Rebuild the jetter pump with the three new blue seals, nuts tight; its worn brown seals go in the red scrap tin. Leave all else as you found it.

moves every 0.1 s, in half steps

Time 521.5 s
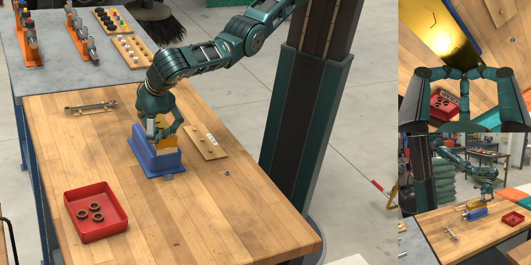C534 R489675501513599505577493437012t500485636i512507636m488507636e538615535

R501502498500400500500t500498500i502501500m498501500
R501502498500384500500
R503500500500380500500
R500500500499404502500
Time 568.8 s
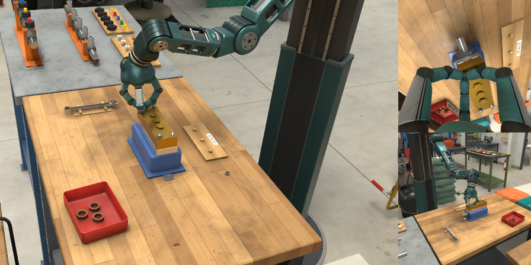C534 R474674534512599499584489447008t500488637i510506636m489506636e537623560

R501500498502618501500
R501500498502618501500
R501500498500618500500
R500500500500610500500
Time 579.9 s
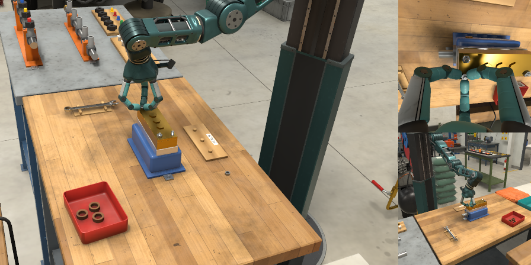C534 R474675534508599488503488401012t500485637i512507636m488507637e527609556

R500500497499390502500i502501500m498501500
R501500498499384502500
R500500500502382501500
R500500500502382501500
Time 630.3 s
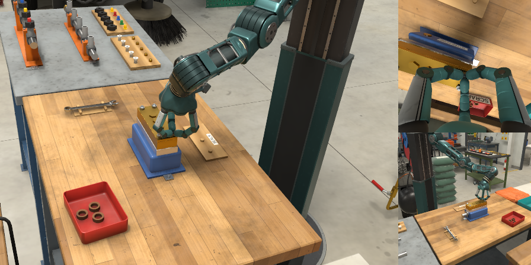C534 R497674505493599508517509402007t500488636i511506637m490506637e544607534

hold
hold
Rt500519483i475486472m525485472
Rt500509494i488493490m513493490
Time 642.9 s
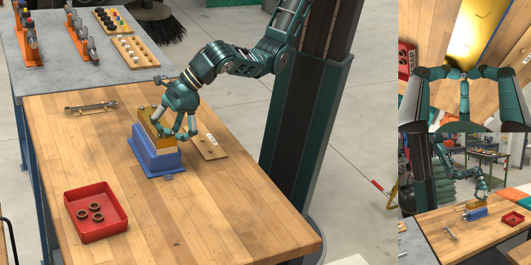C534 R497675504487599496595514529016t500484635i513508636m484509637e562638560

Rt500501501m502499498
R497498503t500504501m501499499
R495498503500502500500t500504501
Rt500502499i496498498m505497497
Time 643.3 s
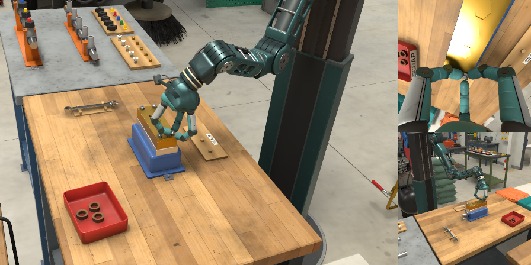C534 R497675504486599496595514529015t500487637i513508636m483510638e562638560

R499502502500508500500t500510491i484491487m518489485
R500502503501542498500t500517484i475486476m528484473
R499502502501582498500t500520481i472484469m531482466
R501502498500606500500i473485471m525485473
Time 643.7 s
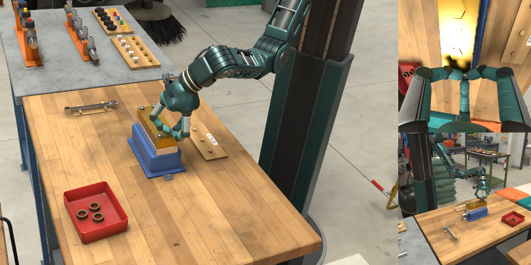C534 R497675505487599502598513488010t500488635i512507635m488507634e561635555

R500502497500614500500
R500500497500608500500
R500502497500596500500
R498500499500576500500
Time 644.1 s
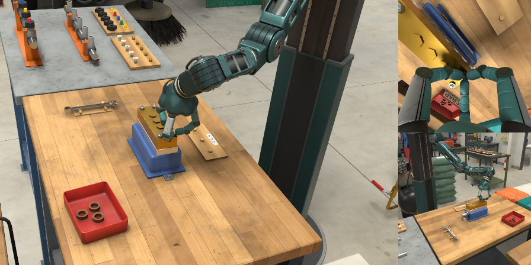C534 R497675505491599511562514423010t500488635i512507635m488507635e552620540

R498500499500542500500
hold
hold
R498502499t500518485i476486476m523487478
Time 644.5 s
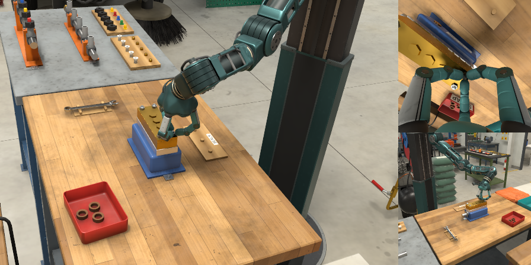C534 R497675505493599512553514416010t500488636i512507636m488507635e549614536

R498504499498494499500t500508494i488493491m511494492
R498506499495476496500t500499500i499500500m501500500
R498506499491454492500i501500500m499500500
R500506500489422485500t500498500i502501500m498501500
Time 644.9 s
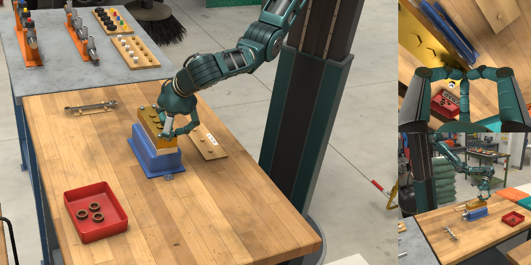C534 R497675505495600506573508432010t500487635i512507635m488507635e551620540

R499504502488404483500
R497502503492434491500m499500500
R499500502497476497500t500499500
hold
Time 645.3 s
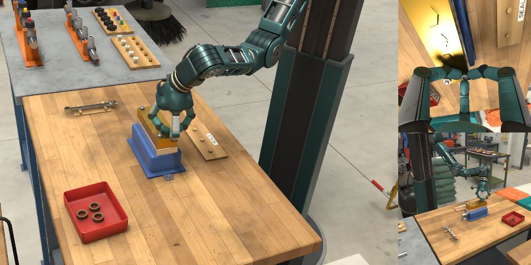C534 R497675505501600500594500465014t500485636i513508636m487508635e554628549

hold
Rt500499500
hold
Rt500504501i496498501m503498502
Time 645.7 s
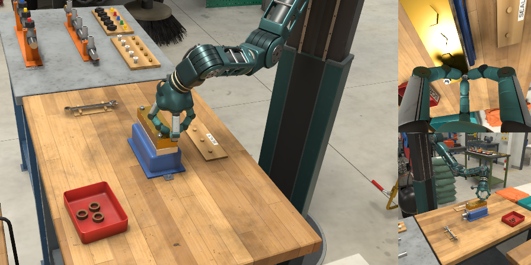C534 R497675505500600500594500465014t500484636i513508636m487507635e554628549

R501500498
R501500498500502500500t500504501i500500501m501500501
R501502498500504500500t500503497i494497495m505497496
R500502497500524500500t500512490i482490484m517490485
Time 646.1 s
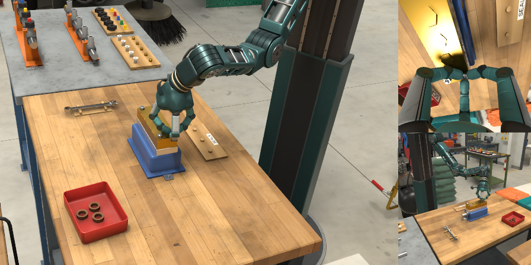C534 R497675505500600500592500461009t500488636i511507636m489506636e554628549

R501502498500562500500t500519482i474485472m525486473
R500500497500592500500t500522480i472484469m527484469
R500500497500610500500t500521481
R498500499500590500500i473484470
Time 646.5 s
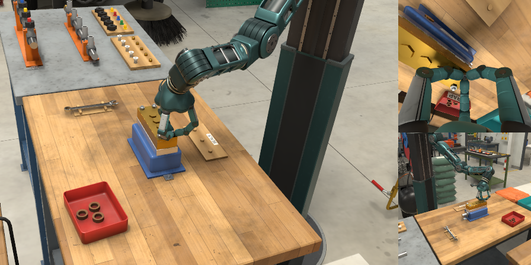C534 R497675505500600500548499412008t500488636i511506636m489506636e548618541

R500500500502546501500
hold
hold
R501498498t500517485i478487478m522487478
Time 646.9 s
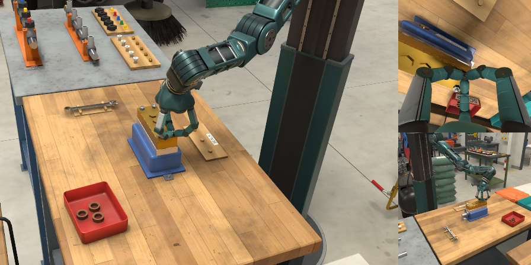C534 R497675505500600500538500408008t500488636i511506636m489506636e546614539

R500496497500494500500t500506496i491495494m509495494
R500496497504462501500t500499500i500500501m500500501
R500498497506426505500t500498500i501501500m499501500
R501500498506400508500t500498500i502501500m498501500
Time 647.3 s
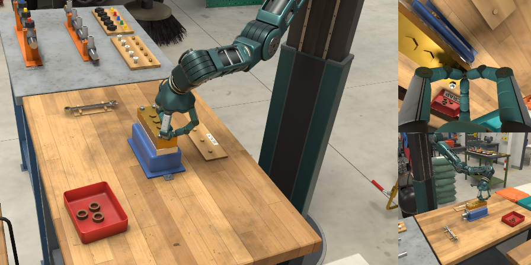C534 R497675504497600502570504429010t500486636i512507637m489506636e549619541

R503502500507388511500t500498500i502501499m497502500
R502502501505382512500t500498500
R500502503504388514500
R499498504501432511500
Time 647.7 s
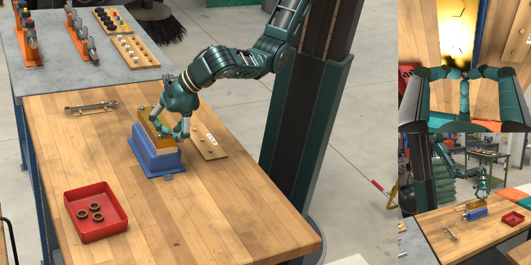C534 R497675504487599500599513502015t500484636i514508636m487508636e560634554

R500498503499478504500
hold
R498502499500500500500
hold
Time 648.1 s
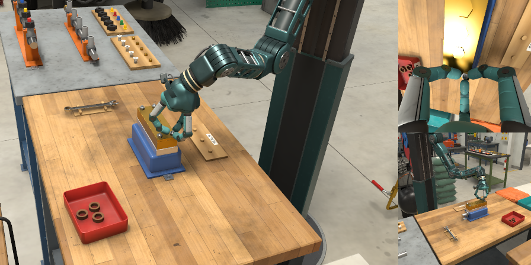C534 R497675504486599499599514506015t500484636i514508636m486508636e562636557

R500500500t500503500i498499500m502499500
Rt500505500i496498500m504498500
R500500500500502500500
R500502500500504500500t500504500i496498500m504498500
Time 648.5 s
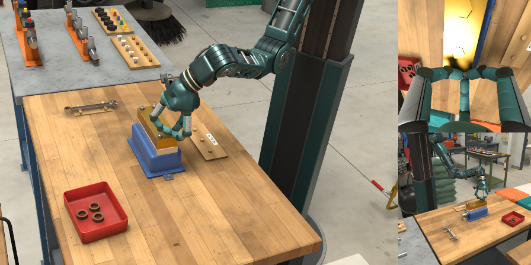C534 R497675505486599499599514505009t500488636i512507637m489506637e561636556

R501502498500506500500t500503498i496497497m504497497
R501502498500518500500
R500504497501536498500t500502498
R500504497501564498500
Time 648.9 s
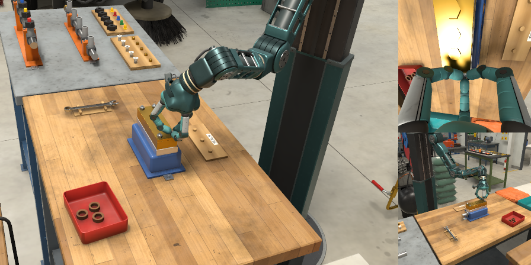C534 R497675504487599502598513485008t500488636i512507637m490506636e560634554

R500502497500588500500i495497496m504498497
R500504497500598500500
R498504499500594500500t500505497i493496495m505497496
R500502500502560501500
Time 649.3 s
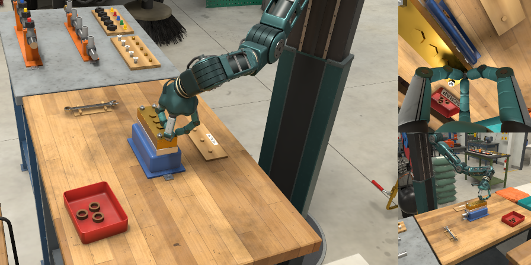C534 R497675504490599510567514427009t500487636i512507637m490506636e553621541

Rt500506496i491495494m506497496
R502502501501504498500t500506496i491494493m507496496
hold
Rt500507496i489493492m508495495
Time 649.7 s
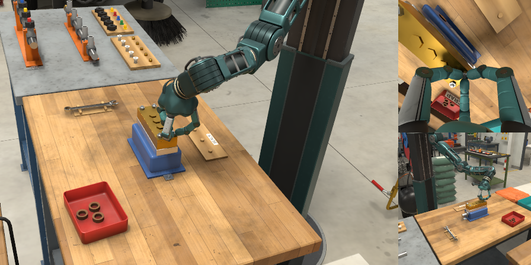C534 R497675505491599511564514425009t500487636i512507637m490506636e551618539

Rt500506497i492495494m506496496
R500502500498498499500t500502499i497498498m502499499
R500504500498490499500t500499500i501500500m499500500
R501504498500458500500t500498500i501501500m499501500
R503504500500424500500t500497500i502501500m498501500
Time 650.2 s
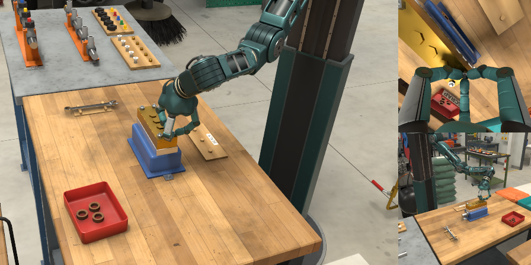C534 R497675504490599509574514434010t500486636i513507637m489506636e553622541

R502502501500398500500i502501500m498501500
R500502503500384500500
R499500504500380500500
R497498503499390502500
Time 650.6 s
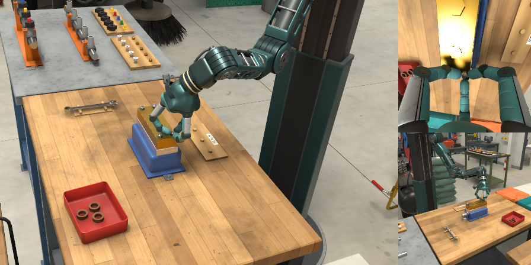C534 R497675504488599500599512509014t500484636i514508636m488507636e561635556

R496498502497432503500m499501500
R497500500497476503500
hold
R501500498500500500500
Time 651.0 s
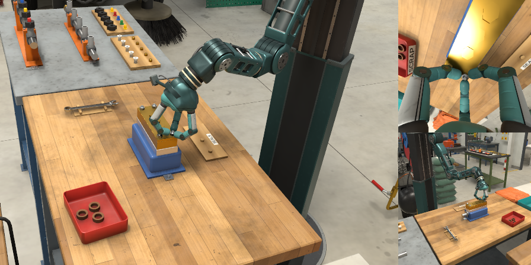C534 R496675504487599495591514538015t500484636i514508636m487508636e562638562

hold
R500498500t500496501i502501500m497502501
R500484500t500491501i507504500m492505501
R502468501t500486500i512507500m488507500
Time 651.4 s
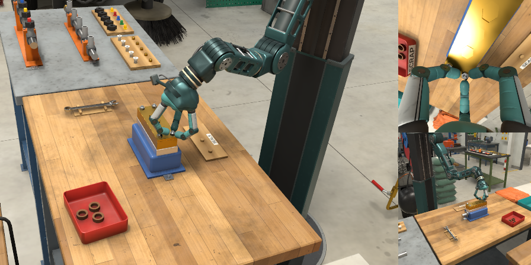C534 R497673504487599495591514538022t500480637i516509636m484509636e562638561

R509460508500506497500t500485503i515508505m485509505
R520462519501514496500t500486509i516509512m484509512
R538466536502526494500t500487514i512507513m488507513
R553468549504536493500i507504509m493504509
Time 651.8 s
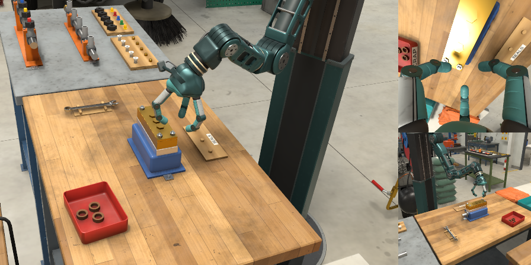C534 R501665509489599497595512528063t500461646i535520647m465520647e563638561

R561470558503542490500
R566476562502544488500
R563482559502544488500
R556488554502540488500
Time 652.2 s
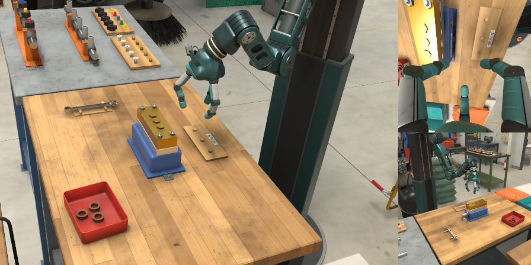C534 R515660522495600500600505496069t500457651i537522651m463522651e568641564

R542498543502530491500t500499500
R530506530501520493500
R514506514501512496500
hold
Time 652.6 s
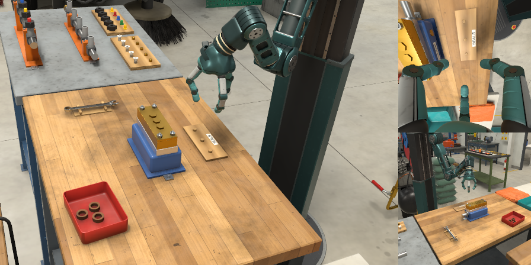C534 R522660528500600500598500480070t500457651i537522651m463522651e570642567

hold
R500500500
hold
hold
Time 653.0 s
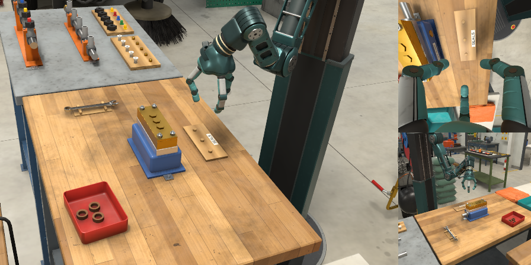C534 R522660528500600500598500479070t500457651i537522651m463522651e570642567

hold
hold
hold
hold
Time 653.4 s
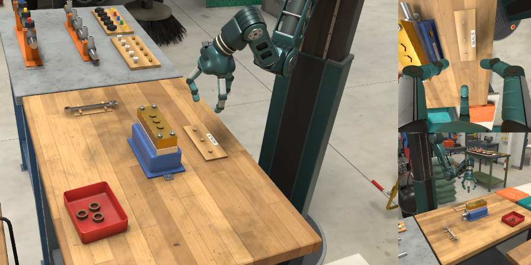C534 R522660528500600500598500479070t500457651i537522651m463522651e570642567

hold
hold
hold
hold
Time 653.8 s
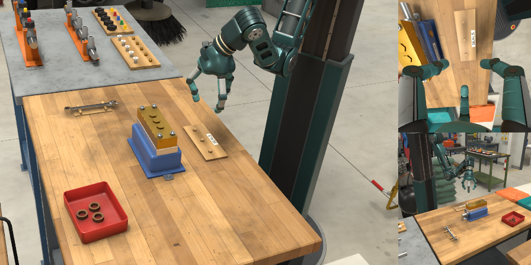C534 R522660528500600500598500479070t500457651i537522651m463522651e570642567

done
